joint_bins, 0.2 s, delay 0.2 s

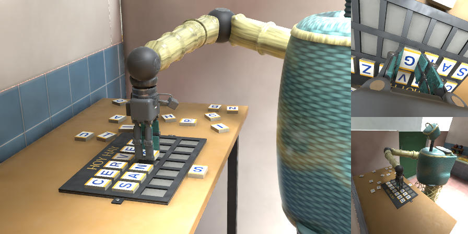R joints 99 8 87 114 98 85 -99, 492 214 42, 0 0 -100, -41 91 0, 39. Torso joints 545. Base. Camera -321 1038 508, 62 -72 -31, -76 -65 -3

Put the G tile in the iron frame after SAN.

127 128 127 128 127 127 128 75 128 128 128 128
